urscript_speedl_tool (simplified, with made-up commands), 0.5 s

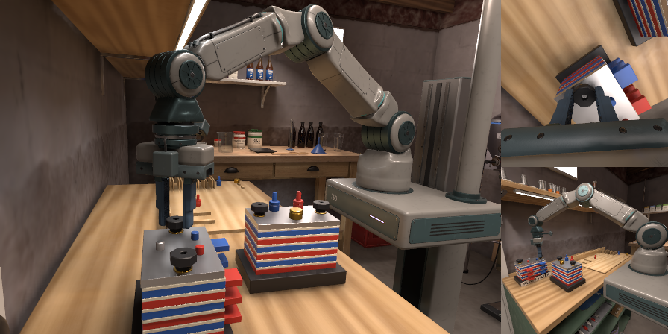R -114 175 493, 0 100 0, 98 0 -21, 31. Base. Camera 1180, 1 17 99, 100 -4 0

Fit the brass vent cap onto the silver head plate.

speedl(in_tool([0.010, -0.003, -0.036, 0.00, 0.00, 0.00]), a=5)
rq_move(156)
set_base([0.000, 0.000, 0.000])
